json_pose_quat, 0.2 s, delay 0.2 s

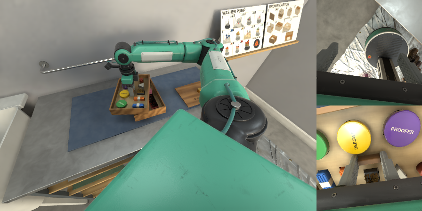R 508 -338 127, 0 0 -100, 65 -76 0, 40. L 447 306 345, 0 0 -100, 0 -100 0, 110. Base. Head -50 50. Camera 91 -70 572, 42 -48 -77, -76 -64 -1
{"right": {"position": [0.508, -0.338, 0.127], "rotation": [0.001, -0.937, -0.348, -0.001], "gripper": 0.040}, "left": {"position": [0.447, 0.306, 0.345], "rotation": [0.001, -1.000, 0.000, -0.001], "gripper": 0.110}, "base": [0.000, 0.000, 0.000], "head": [-0.870, 0.874]}

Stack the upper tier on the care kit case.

{"right": {"position": [0.496, -0.389, 0.125], "rotation": [0.002, -0.880, -0.474, -0.002], "gripper": 0.027}, "left": {"rotation": [0.000, -1.000, 0.000, -0.001]}}
